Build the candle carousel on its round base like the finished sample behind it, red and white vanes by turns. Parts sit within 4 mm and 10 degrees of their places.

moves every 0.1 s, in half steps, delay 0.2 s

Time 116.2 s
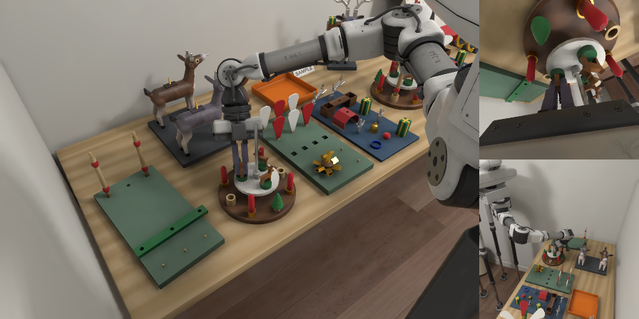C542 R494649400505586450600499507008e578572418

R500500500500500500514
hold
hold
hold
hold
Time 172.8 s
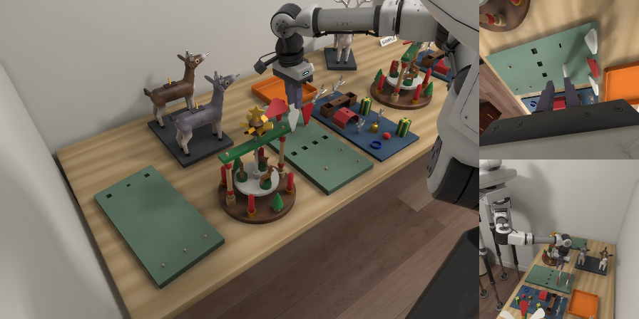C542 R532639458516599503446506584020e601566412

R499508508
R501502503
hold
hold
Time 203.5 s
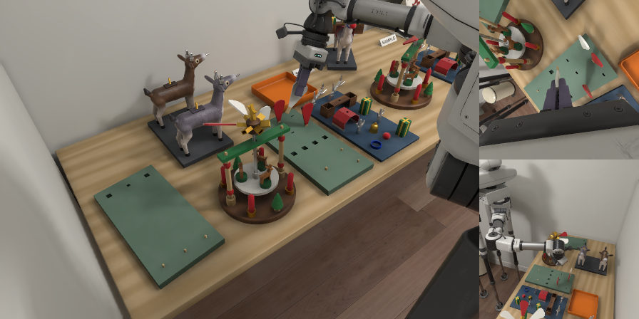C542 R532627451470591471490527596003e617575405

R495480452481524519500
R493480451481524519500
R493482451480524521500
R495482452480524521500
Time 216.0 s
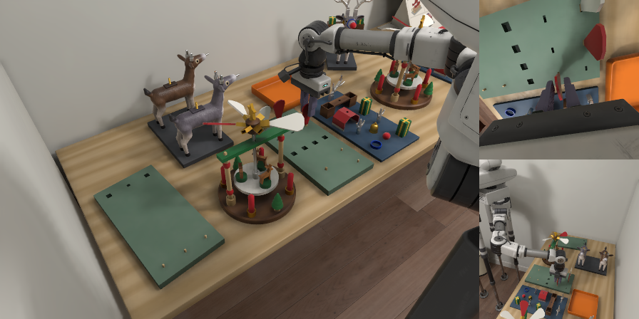C542 R543653467501600497444503583020e609581409

hold
hold
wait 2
R500488500
R498474499
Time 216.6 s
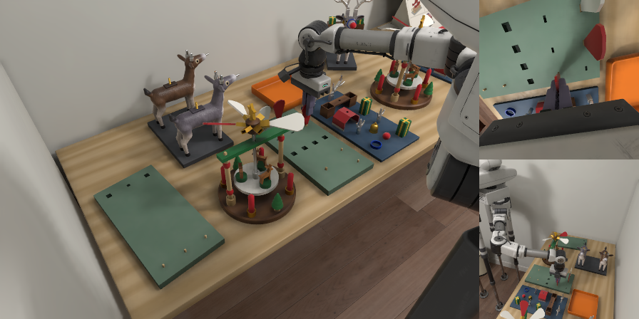C542 R543653467501600497444503583003e609581409

R497462497496502501500
R494460492489504503500
R491460482479508506500
R487464475470512507500
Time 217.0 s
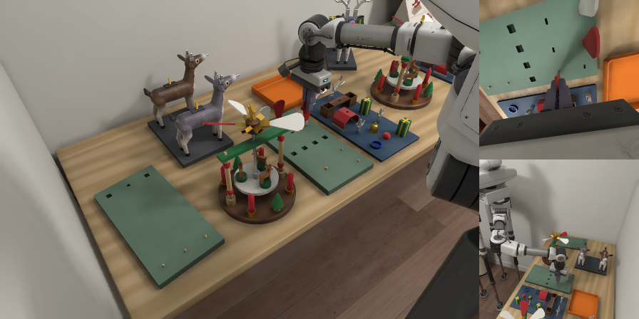C542 R543647467501600495445505583003e609578409

R484468472468514508500
R481470468467514510500
R482472467465514510500
R482474467465514510500
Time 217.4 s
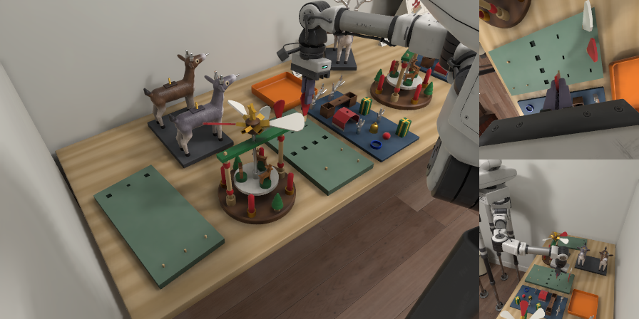C542 R540640462494596474452520585003e605578411

R479476468465514510500
R477474467465514510500
R480474466468514508500e490502505
R478474463468512508500e492496504
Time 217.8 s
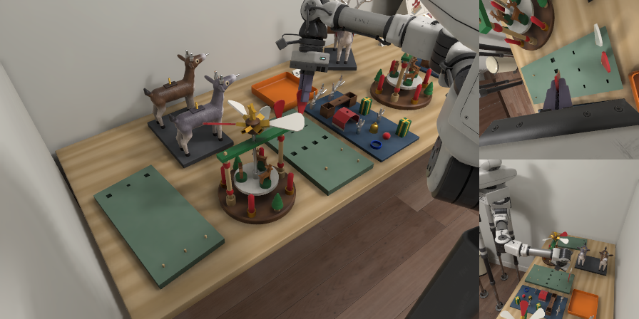C542 R536634454484586452459539583003e602581412

R478474463465512510500
R478476465465514510500
R479478468467514510500
R479476468467514510500
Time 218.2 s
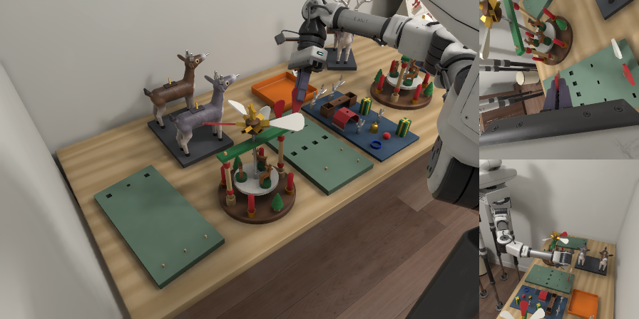C542 R531628446473570434464556574003e601583412

R478476465466514508500
R478476465466514508500
R479476468467514510500
R479476468467514510500
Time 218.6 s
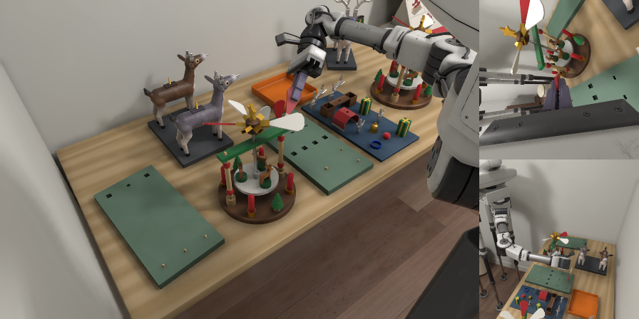C542 R526623439461550422467571562003e602589411

R479476468465514510500
R476478469465514510500
R478478470468512508500
R478478470472512508500
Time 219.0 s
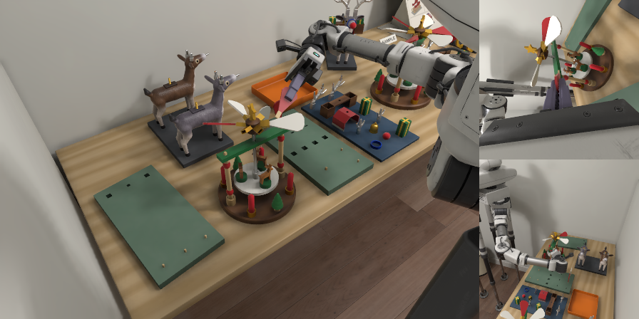C542 R522617432450526417468583546003e606597408

R482482473481508506500e518520485
R486488479489504503500e514506490
R493494489
hold
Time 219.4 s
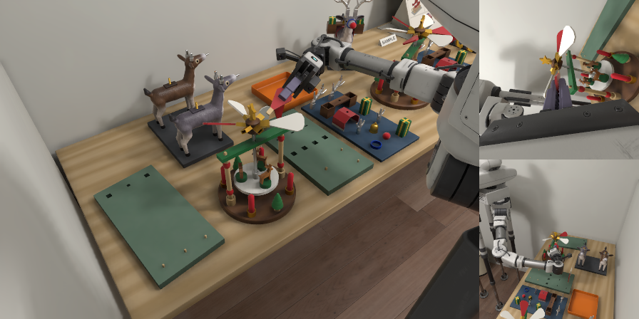C542 R517613425443509418466588533003e609601405

R500500500
hold
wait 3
R497502497
R493502496498502499500
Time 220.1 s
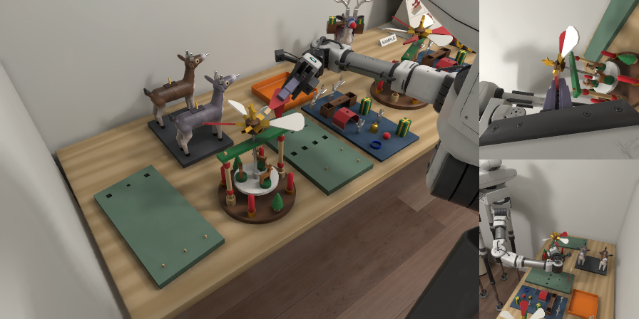C542 R517613425443508418467589532003e610601404

R493502496
R495502496
R495502496
R497500497
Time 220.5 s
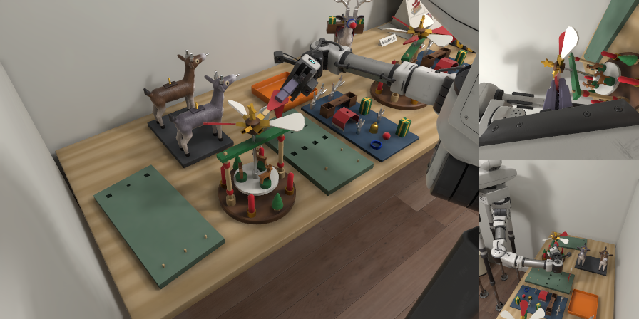C542 R515613424442507419467589531003e610602404

R497500495
R497500495
R497500495
R497500495
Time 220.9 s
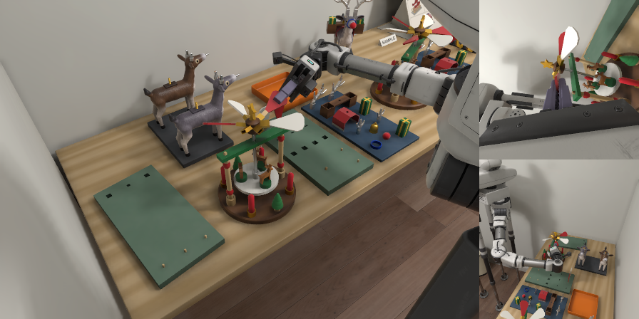C542 R515613423442507419467589531003e610602404

R496500494
R496502494
R496502494
R495502496
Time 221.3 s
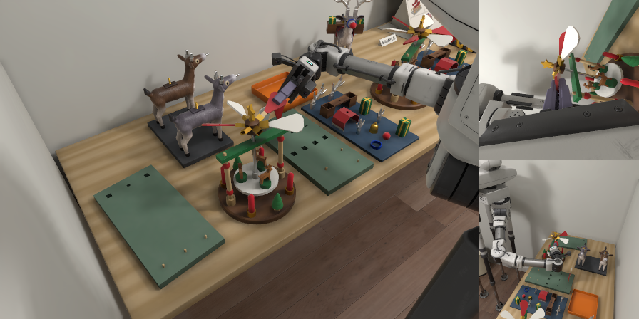C542 R514613422442507419467589531003e610603404

R495502496500500500500
R496502494
R494502494
R494502494
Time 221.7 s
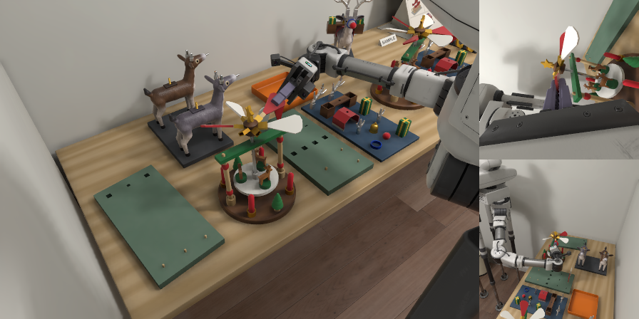C542 R513613421443506418466589530003e610603403

R494502492
R494502492
hold
R494504494
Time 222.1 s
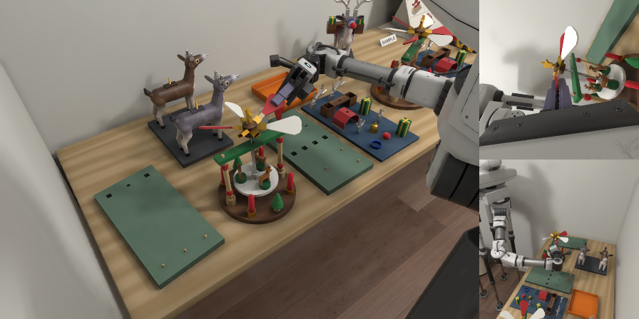C542 R513613420443506418466589530003e610604403

hold
hold
hold
hold
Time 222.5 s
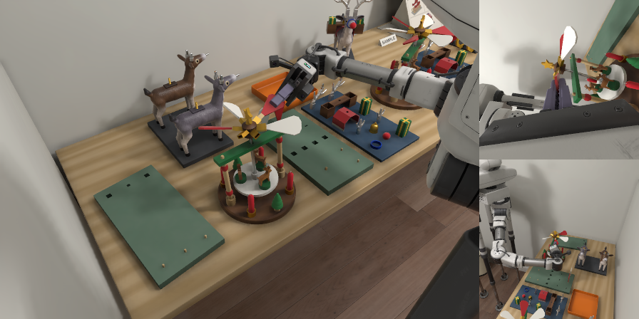C542 R512613419443505418466589530003e610604403

hold
hold
hold
hold
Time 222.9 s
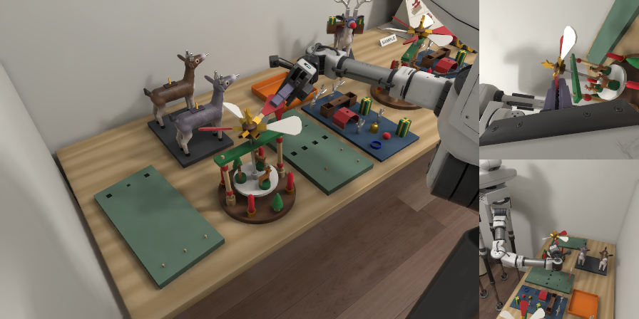C542 R512613419443505418466589530003e610604403

hold
R496504499
R498504499
R500504500
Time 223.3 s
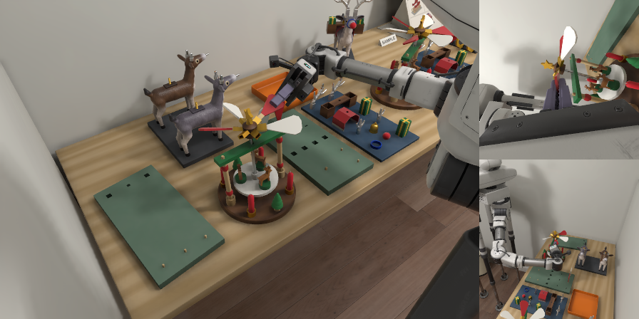C542 R512613419443506418466589530003e610604403

R499502502
R499502502
R501502503
R503502503
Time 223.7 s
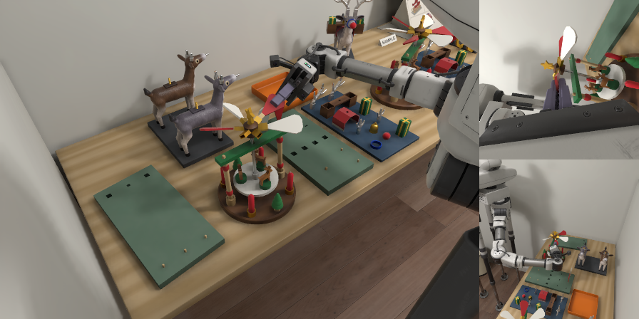C542 R513613420443506418466589530003e610604403

R503502505
R503500505
R504500506
R504500506
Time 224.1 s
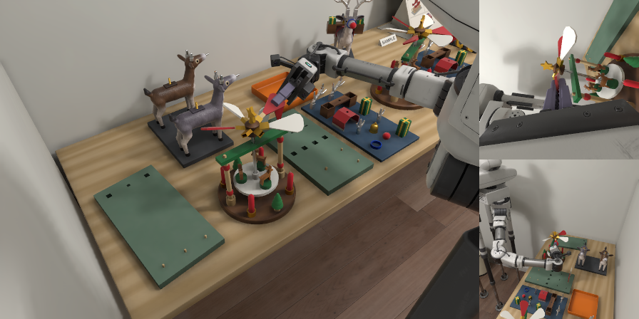C542 R513613421443506418467589531003e610603404

R504500506
R504500506
R504498506
R503498505
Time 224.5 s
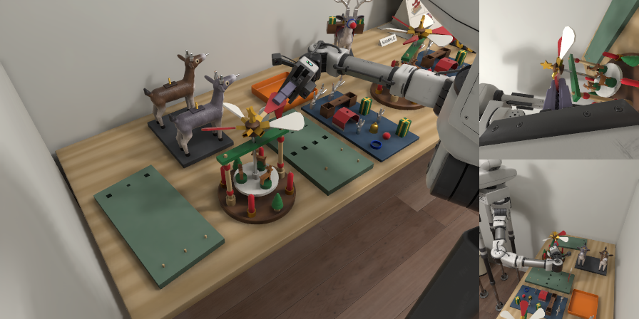C542 R514613422442507419467589531003e610603404

R503500505
R504500506
R504500506
R504500506
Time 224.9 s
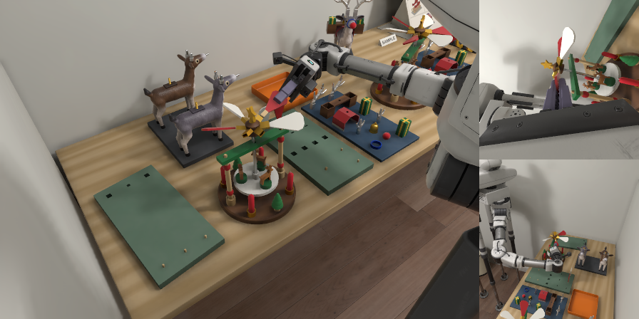C542 R515613423442507419467589531003e610603404

R503500505
R501498503
hold
R502500501
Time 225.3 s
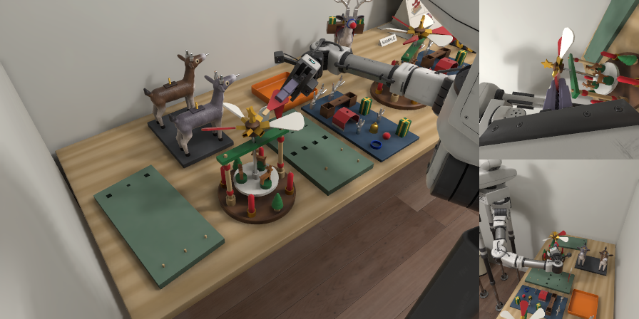C542 R516613424442507419467589531003e609603404

hold
hold
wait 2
R494498500500496500500
R490498499502492501500
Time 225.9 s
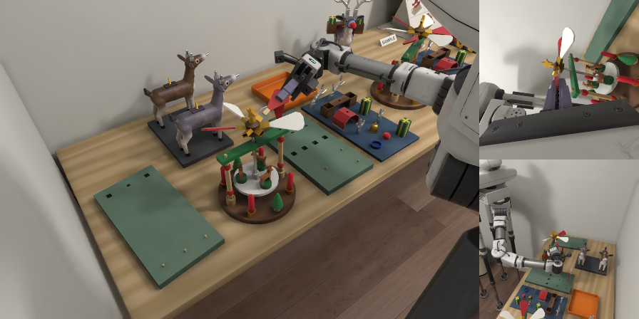C542 R516613425442507419467589531003e609603404

R488496498504490499500
R488496498504488499500
R491498495504488499500
R492500493503490499500
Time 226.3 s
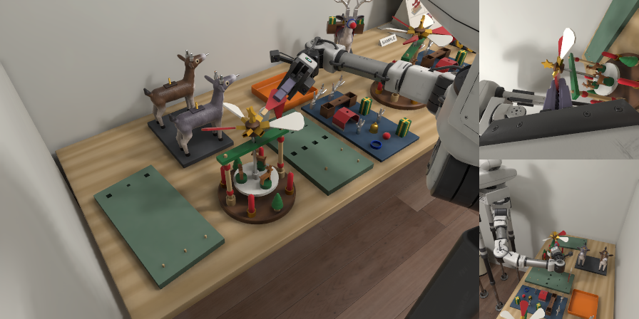C542 R514612424447509415465589531003e604601407

hold
hold
hold
hold
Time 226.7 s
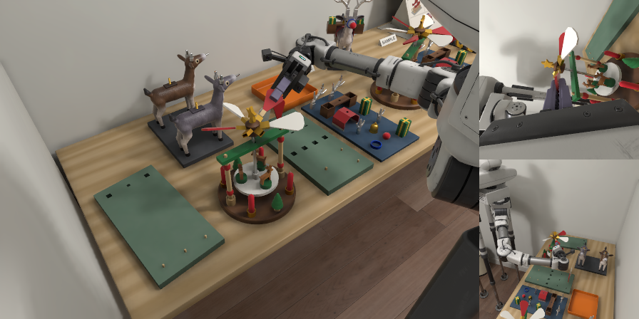C542 R513612423453510413464588530003e602600408

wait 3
R499500497
R497500497
R496500494501498503500
R496502494
R496502494500500500500
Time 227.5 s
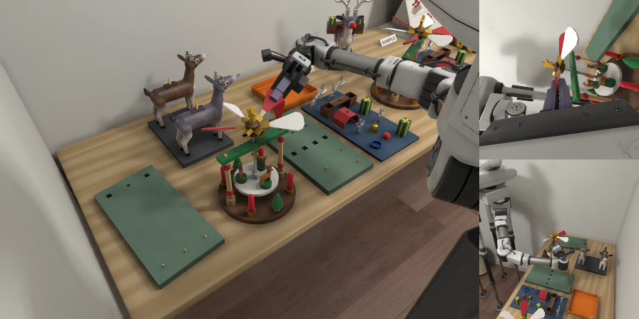C542 R512612423452510413464588530003e602600408

R497500495
R497500495
R497500495
R497502495
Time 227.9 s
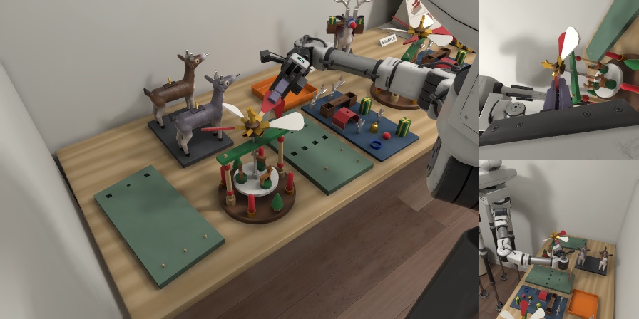C542 R512612422453510412463588530003e602601408

R498502493
R496500492
R496500494
R497500495
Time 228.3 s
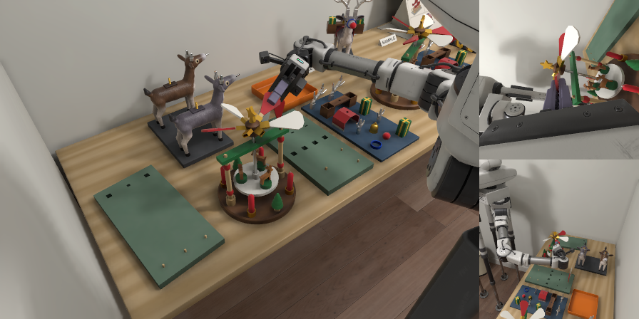C542 R511613420453510412463588530003e603601408

R497502495
R497502495
R497500495
R497500495
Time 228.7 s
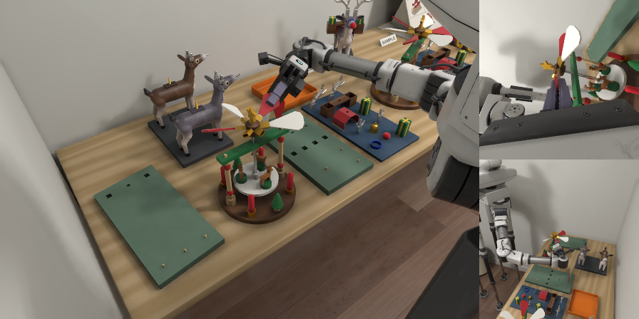C542 R510613419453510412463588530003e603602407

hold
hold
R500500500
hold
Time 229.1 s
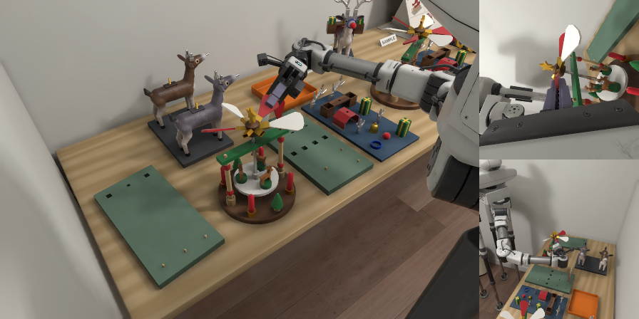C542 R510613418453510412463588530003e603602407

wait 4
R498502499497498501500
R497504501492496504500
R499506502490496505500e486508504
R500506500492496506500
R500504500
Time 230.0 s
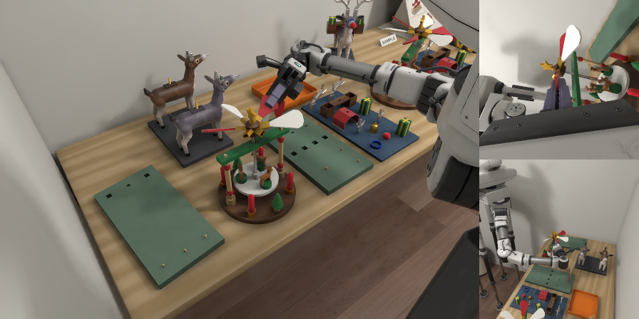C542 R510614418454505411460588525003e601603408

hold
hold
R500502500500500500517
hold
hold
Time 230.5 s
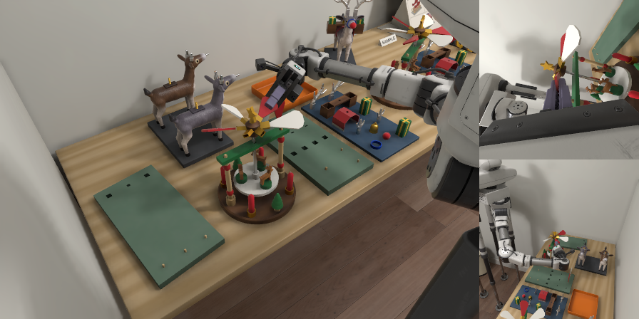C542 R510614418455502411459588523003e600604408

hold
hold
hold
hold
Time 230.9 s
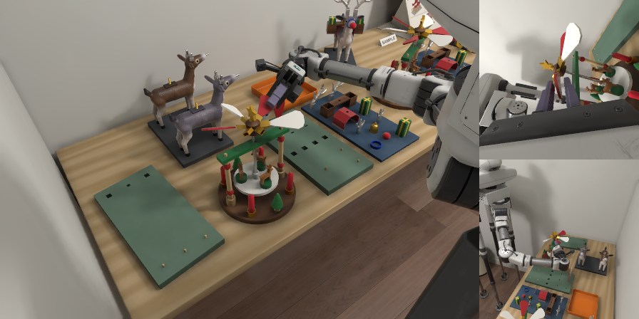C542 R510614418455502411459588523020e600604408

hold
R504498512
R511496525
R519496538
R524494544501500498500
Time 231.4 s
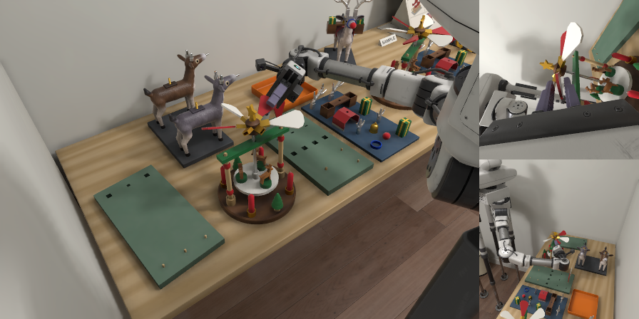C542 R510614420455502411459588523020e599603408

R518484535504502493500
R509474524508506488500
R504470514513512481500
R502470507516514476500
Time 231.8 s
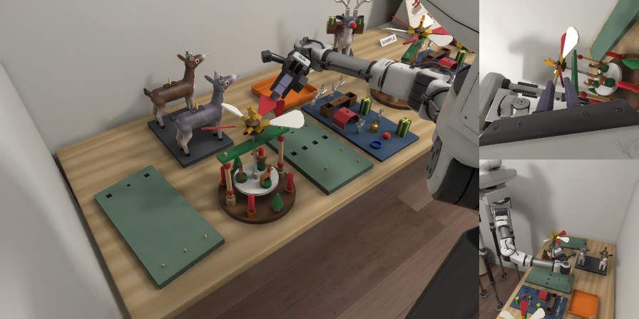C542 R514611428454506411462589525020e598599410

R497474501518516472500
R493476496518516470500
R490478491518516470500e531432495
R490480486518516472500
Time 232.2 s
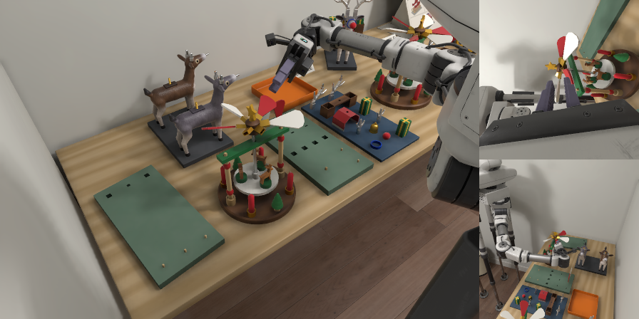C542 R514605429448525419483590539020e606587410

R489486484518516472500
R487488481518516472500
R488488479518516472500
R488490479518516472500
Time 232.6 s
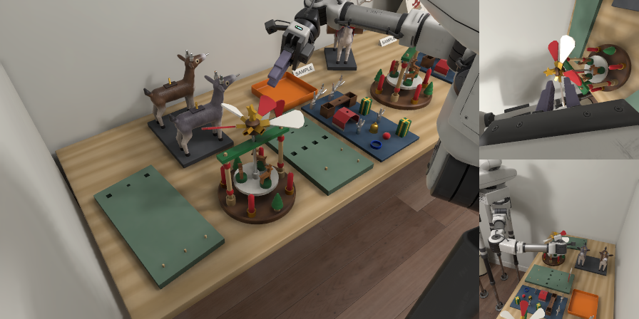C542 R512602426447548430507585552020e612573407

R488492479519516473500
R489494477519516473500
R490496478518516472500
R490496478518516472500
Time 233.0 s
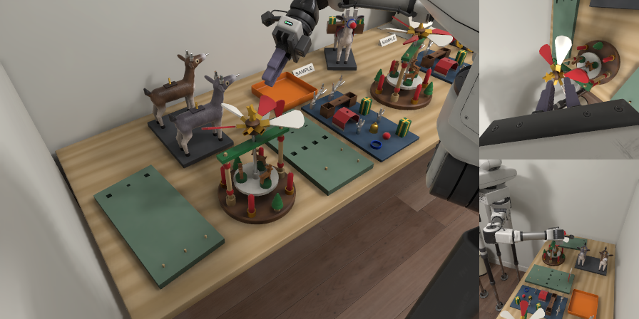C542 R509600422451568445531573561020e614557404

R490496478518516472500e485438487
R490496478518516470500e485464495
R489498477518516472500e482480503
R489498475518516472500e477482505
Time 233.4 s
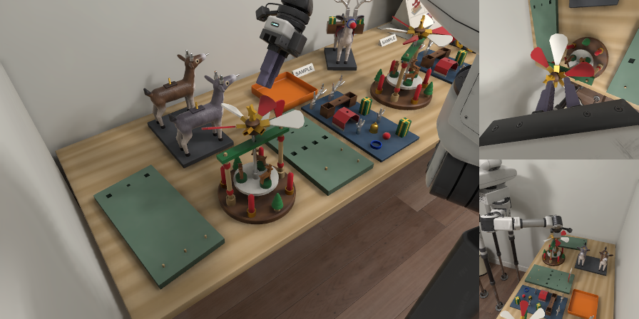C542 R507599417462584460552555565020e611545402

R491498476518516472500e472484508
R491496476518516472500e467488510
R491498476518516472500e460490514
R491498476518518470500e455492517
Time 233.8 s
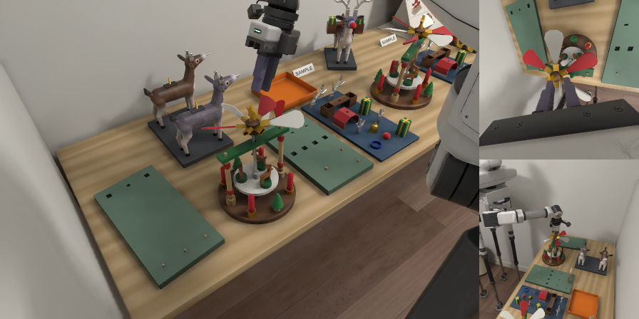C542 R505598412477594477570533564020e606541403

R492498474518518472500e449488515
R490496473515514473500e446482512
R490496473511510480500e455490510
R489498477506506489500e469502511
